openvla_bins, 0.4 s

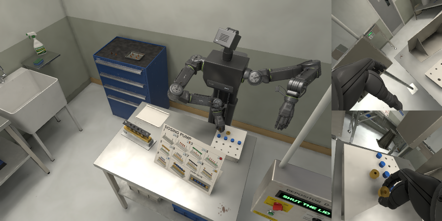R 390 132 1533, 5 68 73, 25 70 -67, 23, tips 13 21 104, 20 56 105, 5 56 105, -8 34 52, -17 33 47. L 605 55 1144, 5 69 72, 50 -65 58, 81, tips 13 10 103, 18 -89 104, 3 -90 105, -11 -90 102, -24 -88 86. Base. Camera 2197, -5 -69 -72

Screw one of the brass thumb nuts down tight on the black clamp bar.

58 120 127 129 144 145 25 128 131 127 128 128 128 128 127 128 128 128 126 127 129 126 128 128 128 128 128 128 255 128 128 128 128 128 128 128 128 128 128 128 128 128 128 128 128 128 128
